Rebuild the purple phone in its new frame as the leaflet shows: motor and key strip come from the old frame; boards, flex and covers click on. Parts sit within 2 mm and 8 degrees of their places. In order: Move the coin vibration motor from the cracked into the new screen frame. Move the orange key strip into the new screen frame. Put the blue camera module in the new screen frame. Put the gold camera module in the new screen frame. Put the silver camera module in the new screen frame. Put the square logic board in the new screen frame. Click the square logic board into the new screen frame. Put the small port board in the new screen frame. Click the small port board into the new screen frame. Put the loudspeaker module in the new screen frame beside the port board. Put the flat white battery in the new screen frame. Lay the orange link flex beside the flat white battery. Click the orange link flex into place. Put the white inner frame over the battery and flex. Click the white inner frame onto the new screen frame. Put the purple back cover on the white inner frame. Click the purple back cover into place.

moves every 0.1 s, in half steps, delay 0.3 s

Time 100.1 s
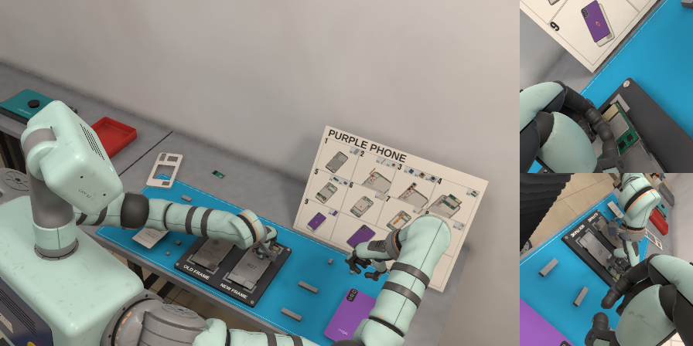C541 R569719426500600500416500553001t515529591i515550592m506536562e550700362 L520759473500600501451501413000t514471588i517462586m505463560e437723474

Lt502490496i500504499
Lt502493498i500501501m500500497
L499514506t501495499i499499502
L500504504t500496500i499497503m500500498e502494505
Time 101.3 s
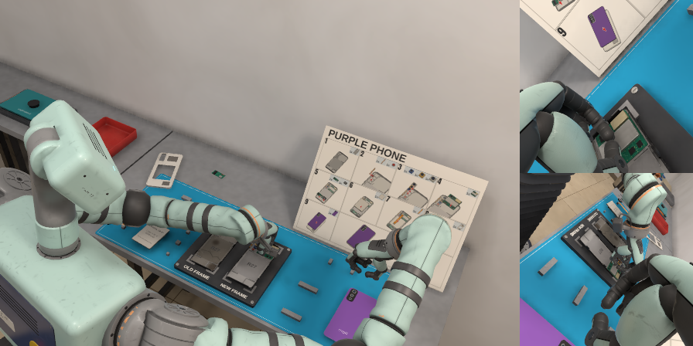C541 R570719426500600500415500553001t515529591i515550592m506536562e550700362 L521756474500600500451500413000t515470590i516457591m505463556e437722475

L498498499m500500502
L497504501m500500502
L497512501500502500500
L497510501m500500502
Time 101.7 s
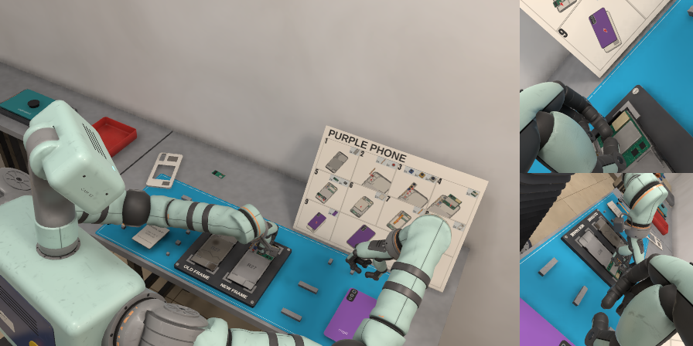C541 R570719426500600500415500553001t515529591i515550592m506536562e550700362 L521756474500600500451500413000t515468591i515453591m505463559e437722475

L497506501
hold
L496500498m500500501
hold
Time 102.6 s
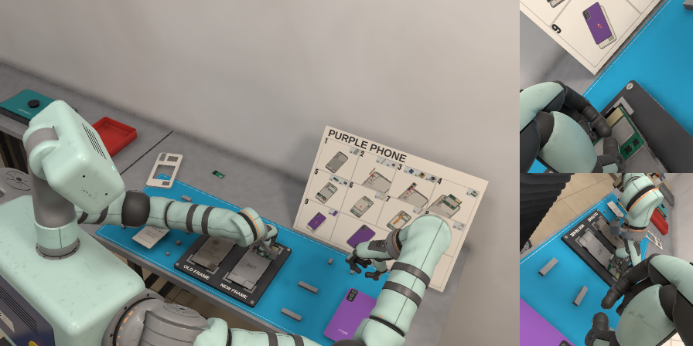C541 R570719426500600500415500553001t515529591i515550592m506536562e550700362 L521758474500600501450501413000t515468591i516452591m505464562e437723475

L496520498
L496522498
L496526498i499500503
L496528498
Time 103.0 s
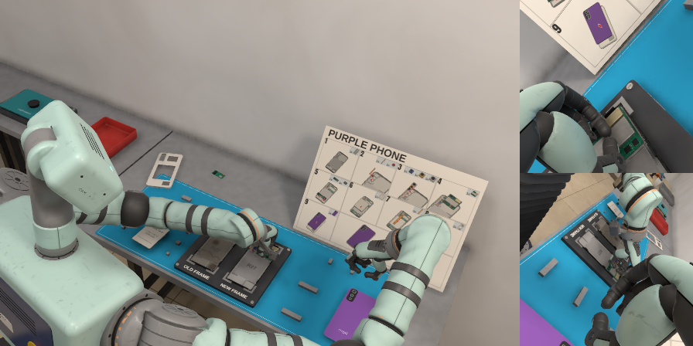C541 R569719426500600500415500553001t515529591i515550592m506536562e550700362 L521759474501600501450501413000t515468589i516453590m505464562e437723474

L496530498t500500502i499500504
L496528498t500500503i499500505
L496520498
L496510498
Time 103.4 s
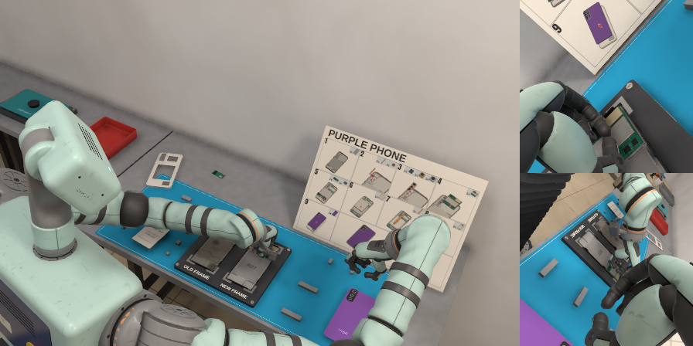C541 R569719426500600500415500553001t515529591i515550592m506536562e550700363 L521759474501600501450502413000t515469589i516453589m505464562e437723474

L496502498i499499505
L496494498t500500502
L495486497
L495480497t500500499i499497503e502490505
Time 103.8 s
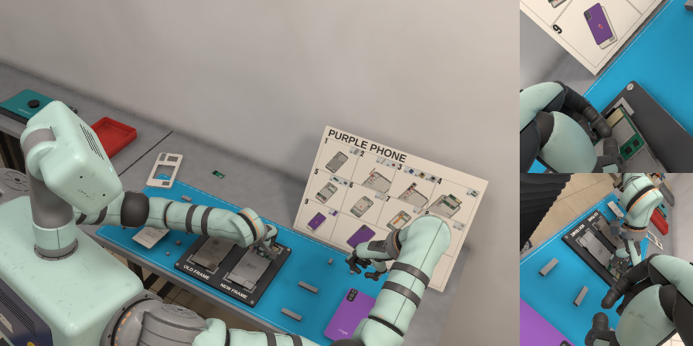C541 R570719426500600500415500553001t515529591i515550592m506536562e550700363 L521758474500600501450501413000t514469591i516454592m505464562e437723474

Li500499499
Li500500497
hold
L498490499
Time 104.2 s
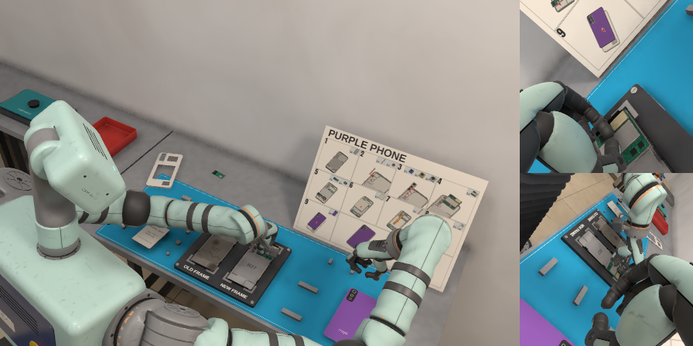C541 R570719426500600500415500553001t515529591i515550592m506536562e550700362 L521756473500600500450500413000t515469591i515452595m505464562e437722475

L498474499i500500499
L496454500
R496496500 L496436500
L496430498
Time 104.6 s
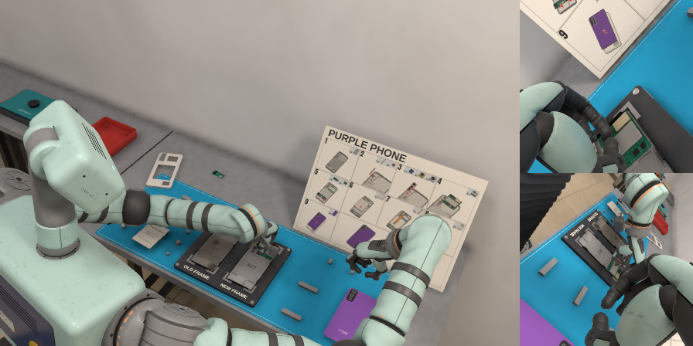C541 R570719426500600500415500553001t515529591i515550592m506536562e550700362 L521753474500600500450500413000t515469591i515452592m505464562e438721475

L496440498e514476503
L498458499e510474510
L498478499e507484508
Le503494504
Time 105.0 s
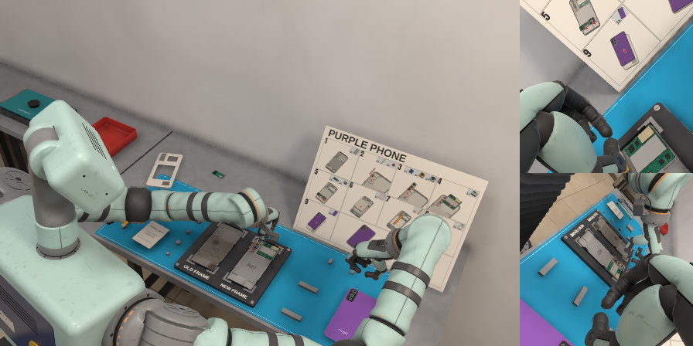C541 R569719426500600500415500553001t515529591i515550592m506536562e550700362 L520740473500600500450500413000t515469591i515452592m505464562e440718475

L496496500
hold
R496500498 L496502500
R498514499e507490490 L498516499e503514504
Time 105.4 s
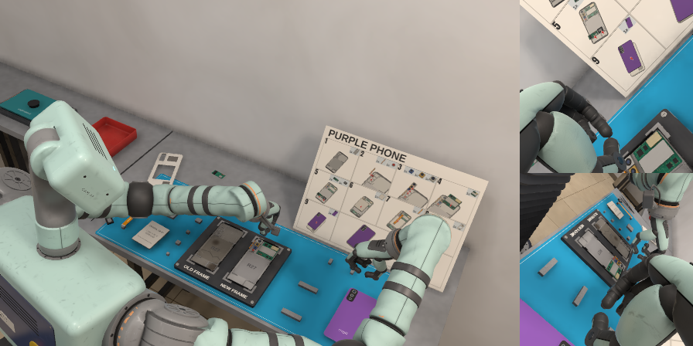C541 R570719426500600500415500553001t515529591i515550592m506536562e550700362 L521737474500600500450500413000t515469591i515452592m505464562e441716476

R499532502e515492481 L498534499e506518523
R499546502499500502500e516510483 L497546501e509514543
R497546501e514520487 L498544504e511512544
R496536500e513522489 L497536501e513510539
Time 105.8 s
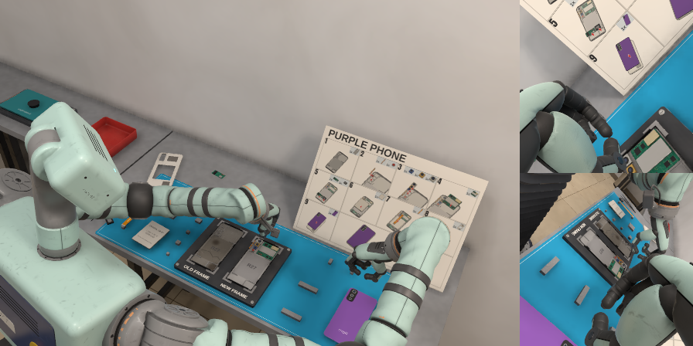C541 R570723426500600500415500553001t515529591i515550592m506536562e551699359 L520742473500600500450500413000t515469591i515452592m505464562e441719478

R495518497501500498500e512518490 L496520498e515514531
R494500494e508504493 L495500497e510508515
L495490497
R496492498
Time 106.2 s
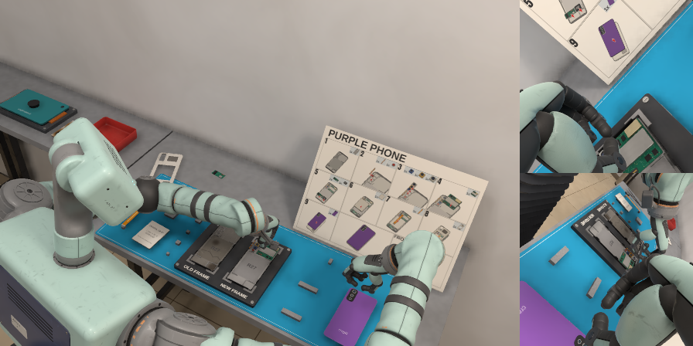C541 R570732426500600499415500553001t515529591i515550592m506536562e554704356 L521751474500600501450500413000t515469591i515452592m505464562e443722487

hold
hold
L491500518500506500500t500503500i500497500
L483500536503516499500t500509500i499492500
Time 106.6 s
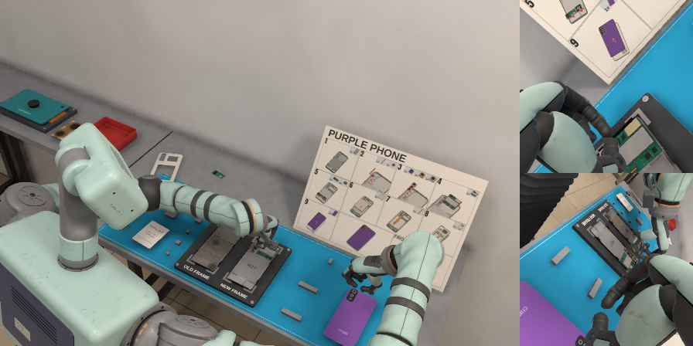C541 R569732426500600500415500553001t515529591i515550592m506536562e555703355 L520750473500600501450501413000t515469591i515452592m505464562e444722487

L473498554506528501500t499513500i498487500
L465498565508540502500t499517501i498483500
L460500578508550502500t497515501i498486500
L459500585510554503500t498510500
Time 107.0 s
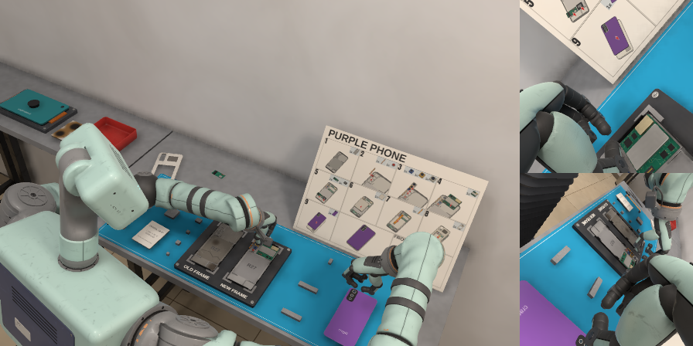C541 R570732426500600500415500553001t515529591i515550592m506536562e555703355 L518750481500600503440502420009t514476591i515445592m505464562e437722494

L457498588511554501500
L457498588511556501500t500501499
L457500588510556503500
L457500588510556503500t501500500
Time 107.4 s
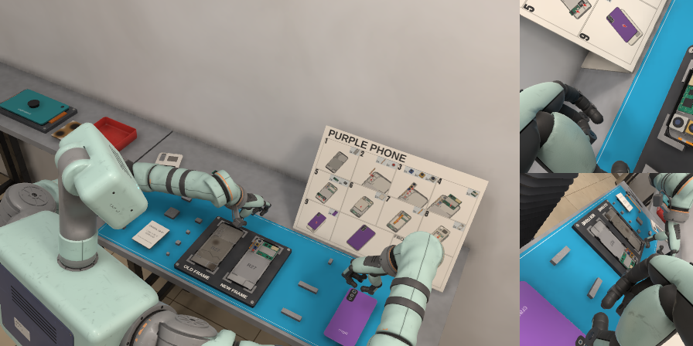C541 R570732426500600500415500553001t515529591i515550592m506536562e555703355 L509751499501599510414506449030t512490591i513432592m505464562e419722506

L457498588511556501500
L457498588511556501500
L457500588512556502500
L458500591512558502500
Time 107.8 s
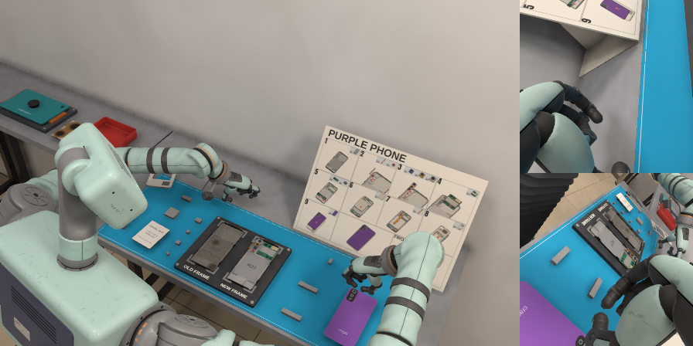C541 R570732426500600500415500553001t515529591i515550592m506536562e555703355 L500751519505598517401507489030t513490591i513431592m505464562e402719513

L458502591512558504500
L458502586512554504500
L462510575511550501500
L470520561509544500500
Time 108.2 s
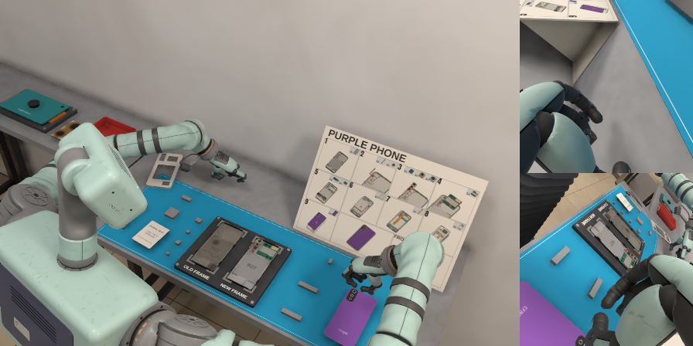C541 R570732426500600500415500553001t515529591i515550592m506536562e555703355 L491752539511597521405504532030t513490591i513431592m505464562e397716514

L480528537506528501500
L490528515504512500500
L495518502504504502500
R496496498
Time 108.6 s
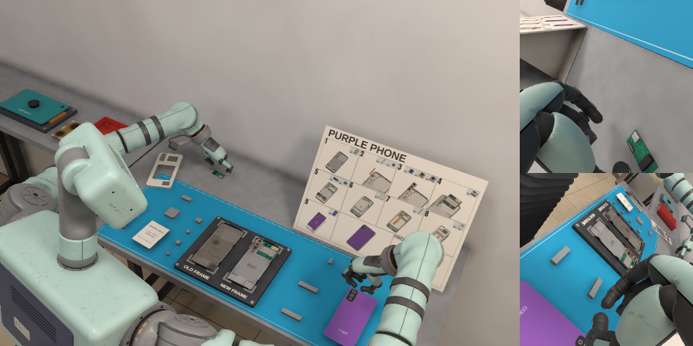C541 R570732426500600500415500553001t515529591i515550592m506536562e555703355 L486756553518596522420501560030t513490591i513431592m505464562e405716513

hold
hold
L496508498
L496518498501500498500
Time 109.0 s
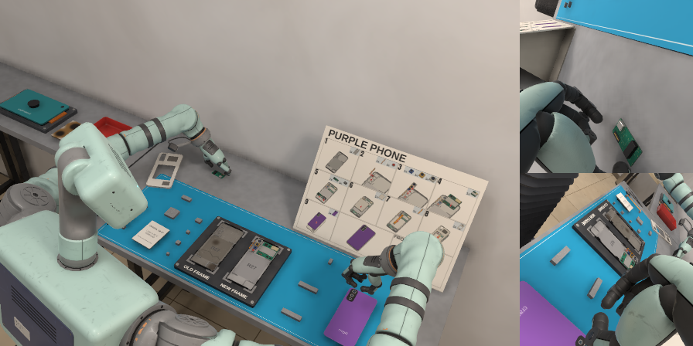C541 R569732426500600500415500553001t515529591i515550592m506536562e555703355 L485759554517596523421500561030t513490591i513431592m505464562e405717513

L496518498
L496512498
L496506498
Li500499500
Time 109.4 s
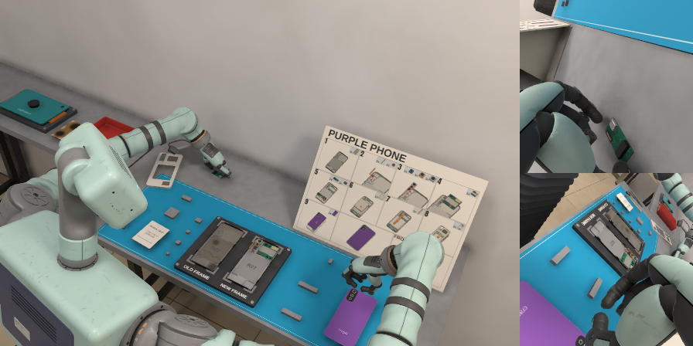C541 R570732426500600500415500553001t515529591i515550592m506536562e555703355 L485762554518596523421500561030t513490591i513431592m505464562e405719512

hold
hold
Lt500498499i500503500
Lt501496499i501505500
hold
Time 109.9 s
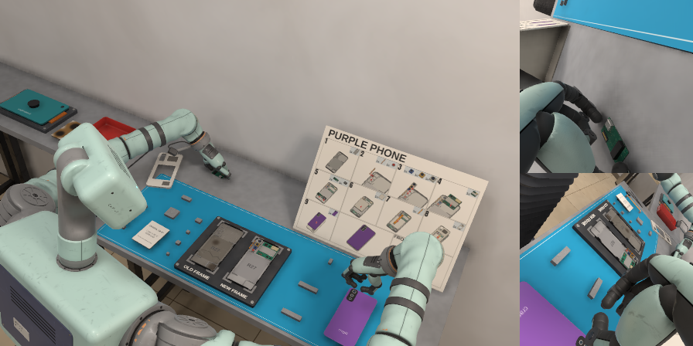C541 R569732426500600500415500553001t515529591i515550592m506536562e555703355 L485762553518595524421500561030t512490591i513431591m505464562e406719512

L496504500t501495500i500505501
hold
Li501505501
hold
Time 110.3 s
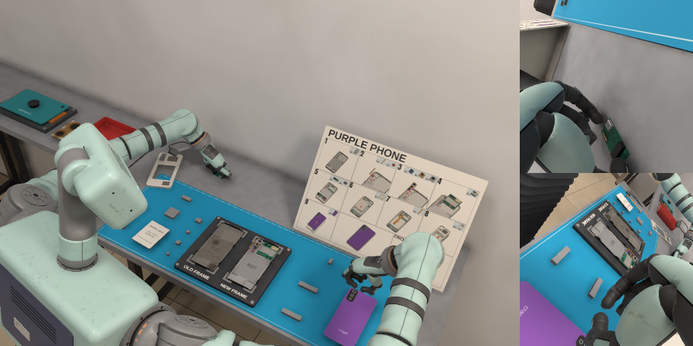C541 R570732426500600500415500553001t515529591i515550592m506536562e555703355 L486762553518595523421500561025t513486590i513434591m505464562e406719512

Lt500498500i500505500
Lt500501500i500501500
Lt500499499i500504499m500500498
Lt500498499i501505499m500500497
hold
Lt501496500m500500497
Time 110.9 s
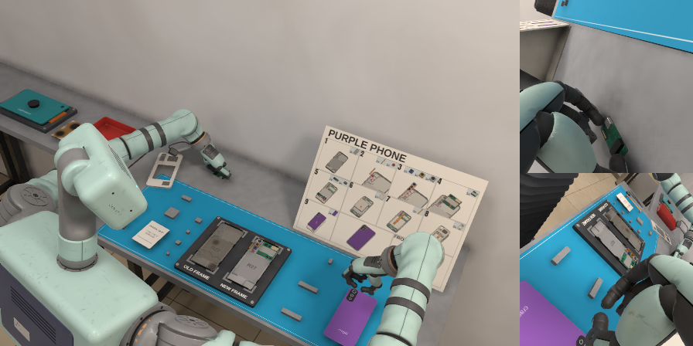C541 R570732426500600500415500553001t515529591i515550592m506536562e555703355 L485762553519595523421501561022t513484590i513436591m505464562e406719512

Lm500500497
hold
L495502502m500500497
L495488502
L496474500
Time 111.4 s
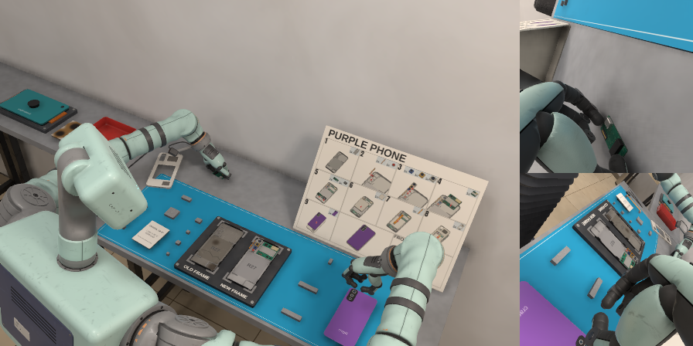C541 R570732426500600500415500553001t515529591i515550592m506536562e555703355 L485762553518595523421500561022t513484590i513436591m505463558e406719512

L498456492m500500498
L501448478t500498499i500503500m500499499
L505456453497500501500m500499500
L508472430496498503500m500500502
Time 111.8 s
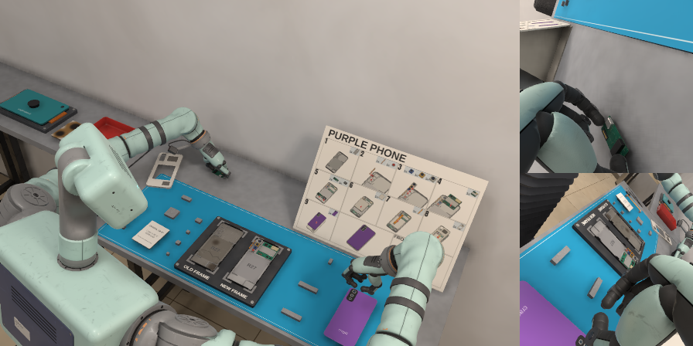C541 R570732426500600500415500553001t515529591i515550592m506536562e555703355 L485759554518596523421500561022t514485591i514436591m505463555e404717513

L511486413496496503500
L514494403496496503500
L515498399495496502500t500497500i501504499
L514500398495496502500m500500499
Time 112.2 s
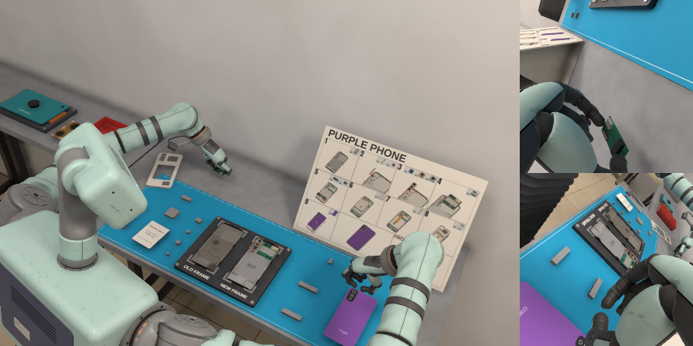C541 R569732426500600500415500553001t515529591i515550592m506536562e555703355 L487752542516596523420499560022t514485590i513437592m505463555e398717514

L514498398496498503500t500496499i501505498
L514498398495498502500t500495499m500500498
L515498399495496502500
L515498399495496504500m500499498
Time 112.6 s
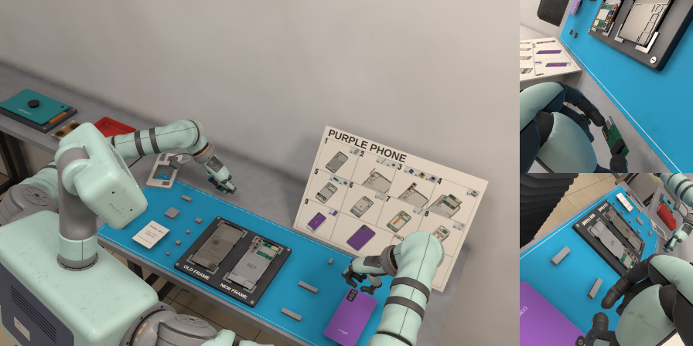C541 R569732426500600500415500553001t515529591i515550592m506536562e555703355 L490751520514597521418499557022t514485591i514437592m505463556e396718514

L515496399495496504500
L514496401495496502500
L513496400495498502500
L513498400496498503500
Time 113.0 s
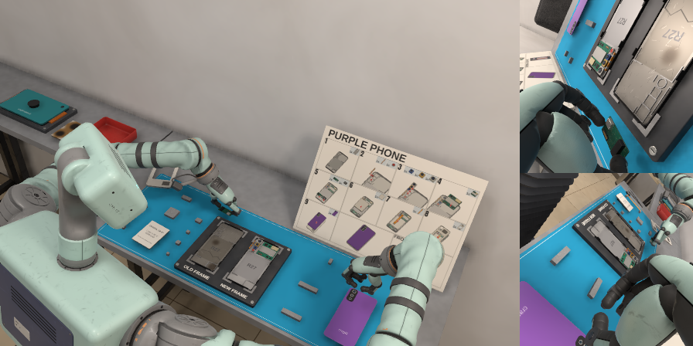C541 R570732426500600500415500553001t515529591i515550592m506536562e555703355 L494751498511598519416499555023t513485591i514437591m505463554e400719513

L513498400496496503500
L514498403496496503500
L512498409496496503500
L511500420496498503500
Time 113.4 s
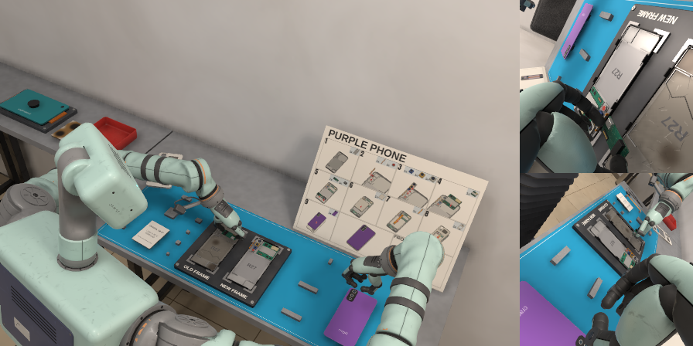C541 R570732426500600500415500553001t515529591i515550592m506536562e555703355 L498751476508598517415498553023t513485591i514437591m505462553e410720510

L508506434497498501500
L504514450497498501500t500496499i500504499
L502518471t500498499i500503499m500500501
L499518488m500501502
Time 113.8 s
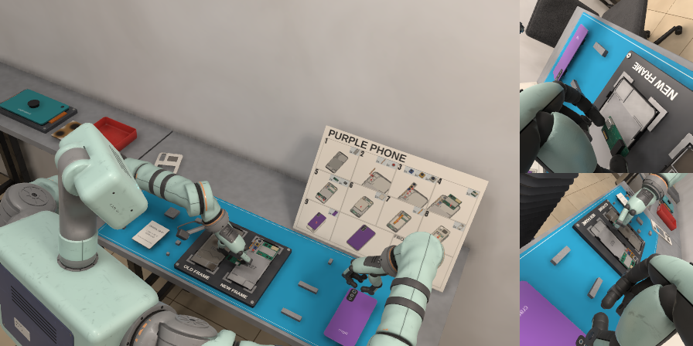C541 R570732426500600500415500553001t515529591i515550592m506536562e555703355 L501752457506599515414497551023t513485591i514437591m505462553e421720506

L497510496m500501503
hold
hold
hold
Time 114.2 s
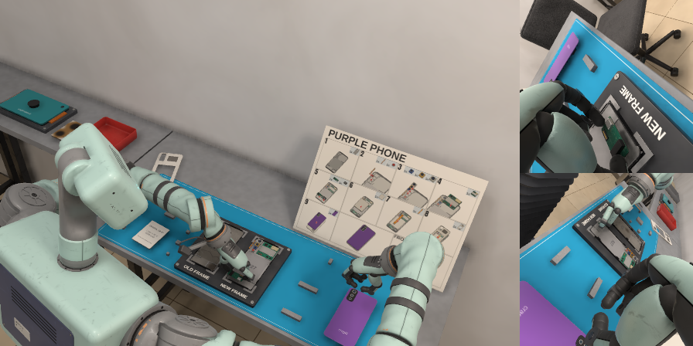C541 R570732426500600500415500553001t515529591i515550592m506536562e555703355 L501756451505599514413498550022t513485591i513437591m505463555e423723503

L497500501498498499500
L497502501
L497504501
L497504501500498500500
hold
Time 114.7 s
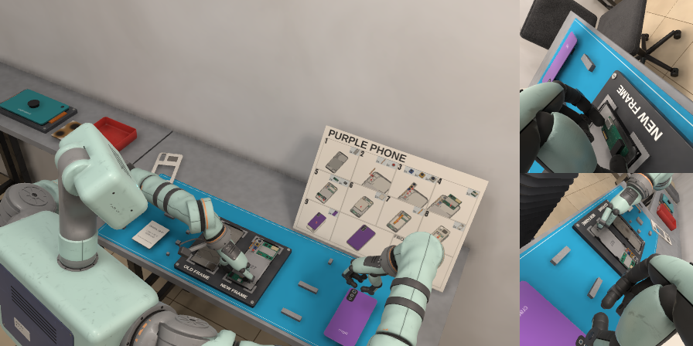C541 R570732426500600500415500553001t515529591i515550592m506536562e555703355 L501757451505599513413498549022t513485591i513437591m505463556e423724503

L498500499
hold
L500498500t500498500i500502500m500500501
Lt500498500i500502500
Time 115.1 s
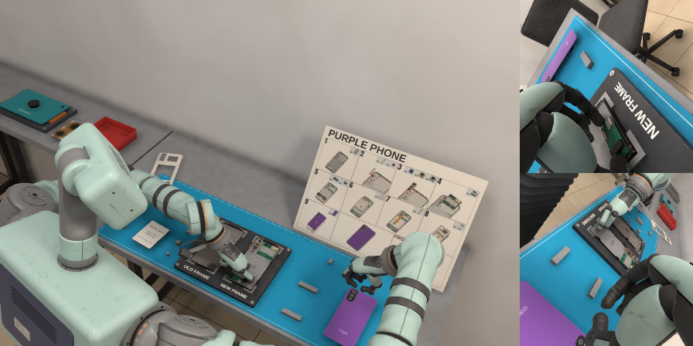C541 R570732426500600500415500553001t515529591i515550592m506536562e555703355 L502758452505599513412498548022t513485591i514437591m505463556e423725503

Lt500496501i500504501m500500506
Lt501496500
Lt501496500i500504501
Lt500503500i499495500
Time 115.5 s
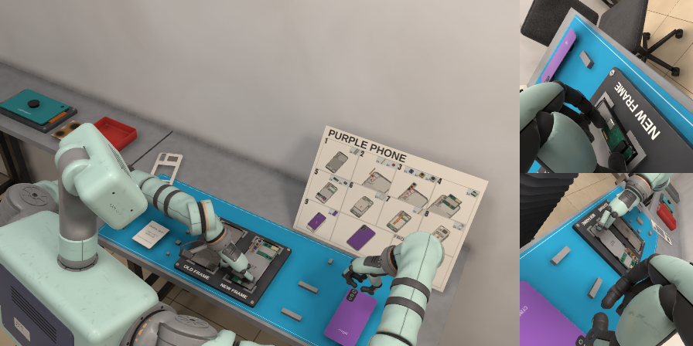C541 R570732426500600500415500553001t515529591i515550592m506536562e555703355 L502758452505599513413498548017t513482590i514441591m505463557e423725503

Lt499510500i498487500
Lt498512500i498485499
Lt499507500i499487499
Lt500501500i500497500
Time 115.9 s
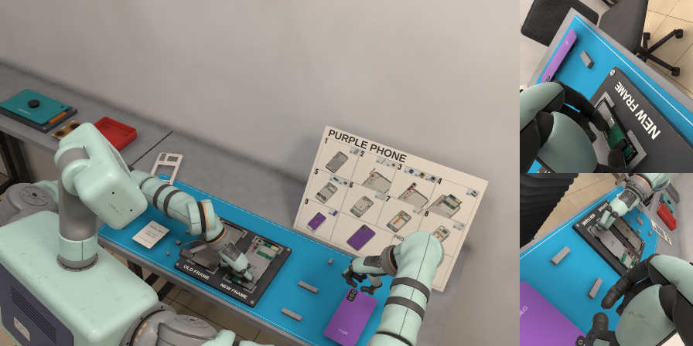C541 R569732426500600500415500553001t515529591i515550592m506536562e555703355 L502758452505599513413498548016t514481591i514442592m505463562e423725503

Li500502500
Li500504501
L497494501i500503500
L497490501
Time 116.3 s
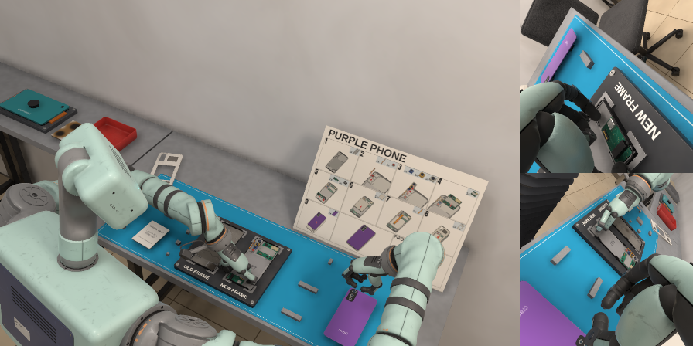C541 R570732426500600500415500553001t515529591i515550592m506536562e555703355 L502758452505599513413498548031t513490591i513429591m505463562e423725503

L498486499
L498482499
L496486498
hold
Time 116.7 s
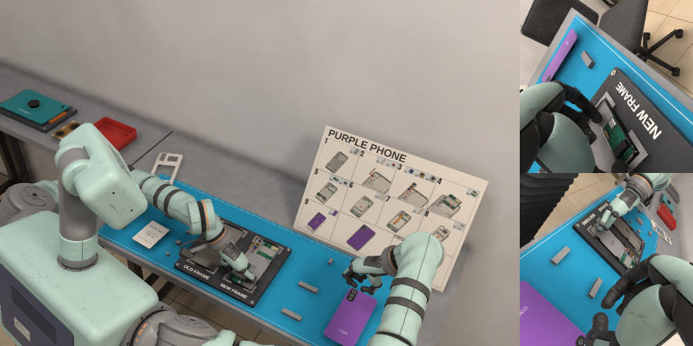C541 R570732426500600500415500553001t515529591i515550592m506536562e555703355 L502757452505599513412498548029t513489591i513432591m505463562e423724503

hold
hold
L498498499497502501500t501494499i501505500
L496500498492502502500t501488499i501511500
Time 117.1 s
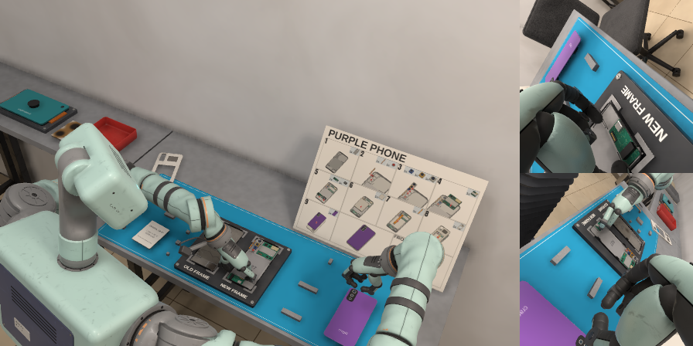C541 R570732426500600500415500553001t515529591i515550592m506536562e555703355 L502756452505599513412498548029t513489591i513432591m505463562e423723504

L496500498491502504500t502488500i502512501
L496500498492502502500i501511500
L496500498492502502500i501505500
L496500498491502504500t500498500i500503500
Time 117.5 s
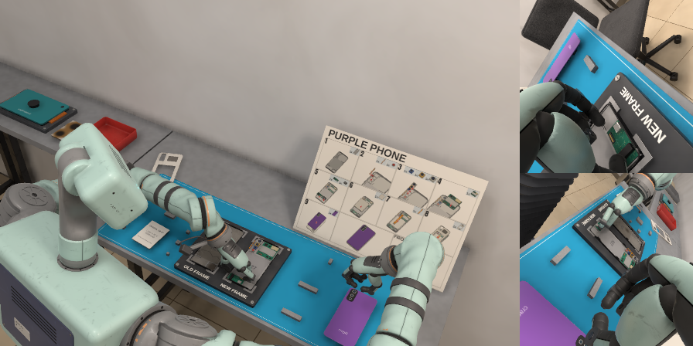C541 R570732426500600500415500553001t515529591i515550592m506536562e555703355 L502756451503600509413499550015t514480590i514441592m505463562e423723504

L496500498491500504500t499500500i500501500
L495500497492500502500t499500498i501507497m500500499
L496502498t500501500i500501500m499500500
L497504501t501498499i501503499
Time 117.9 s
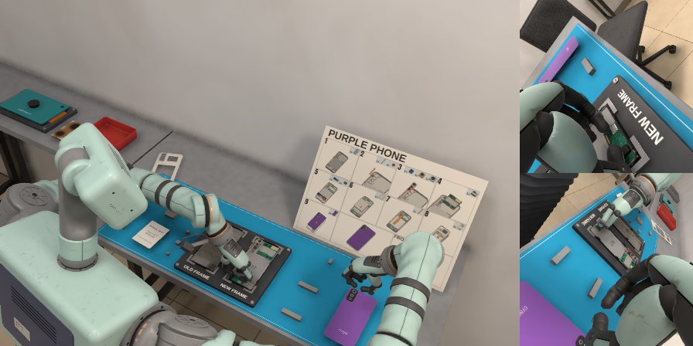C541 R570732426500600500415500553001t515529591i515550592m506536562e555703355 L501757451501600502414500550008t514476591i515447592m505463562e422724504

L497506501t501489496i501507496m500500498
L496508498t500499500i500499500m500500501
L496508498t500500502i499496502
L498510499
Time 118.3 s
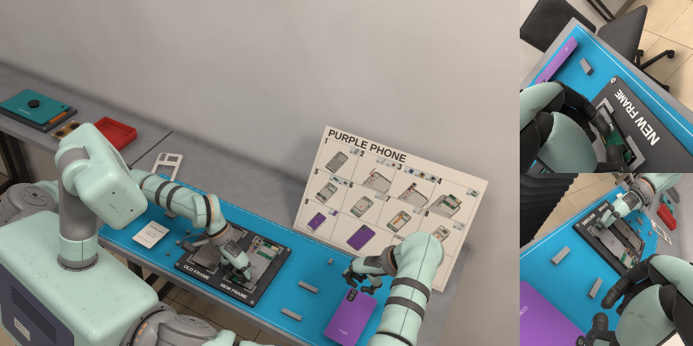C541 R570732426500600500415500553001t515529591i515550592m506536562e555703355 L501758451500600500414500551003t515473589i516451590m505463562e421725503

L498514499t501504504i499494504
L497518501t501505504i499493504
L497522501
L498526499t501506505i498492505
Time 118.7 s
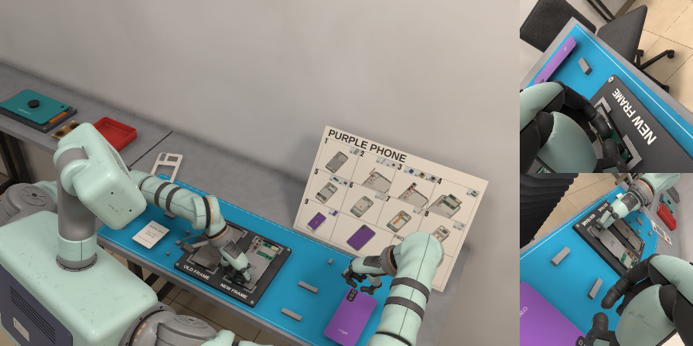C541 R569732426500600500415500553001t515529591i515550592m506536562e555703355 L501759450501600500414501551000t514470588i516452589m505463563e421726503

Lt501507505i498491505
Lt501508506i498490506
L500516500
L500506500t501509507i497488507
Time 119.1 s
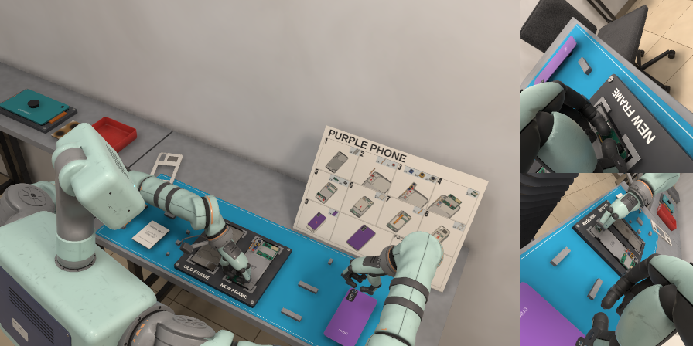C541 R569732426500600500415500553001t515529591i515550592m506536562e555703356 L501759450501600500414501551000t514470588i516451589m505463563e421726503

L498498499t501510507
L497492501t501510506i497489505
L496486500500500500500t501508504
L496482500
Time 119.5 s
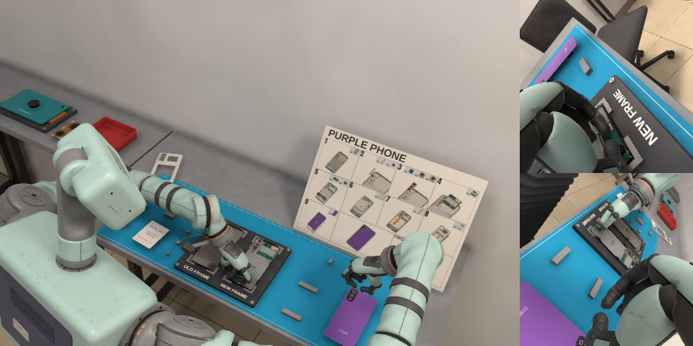C541 R570732426500600500415500553001t515529591i515550592m506536562e555703356 L501758450501600500414500551005t515473591i515447592m505463563e422725503

L496484500t500500499i501504498
Lt499495497i501508497
Lt499494496i501508497
Lt500495497i501505498
